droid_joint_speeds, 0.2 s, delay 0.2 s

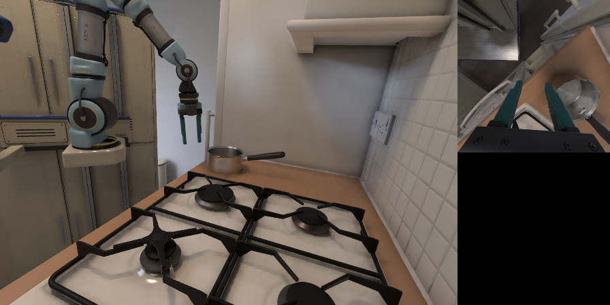R joints 18 -1 4 139 2 37 78, 476 -202 96, 9 0 -100, 99 -6 9, 44. Torso joints 669. Camera 266 -967 298, 41 86 -29, 91 -41 7

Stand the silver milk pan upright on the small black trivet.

[0.09, 0.16, -0.08, -0.16, 0.01, 0.00, -0.20, 0.45, 0.000]
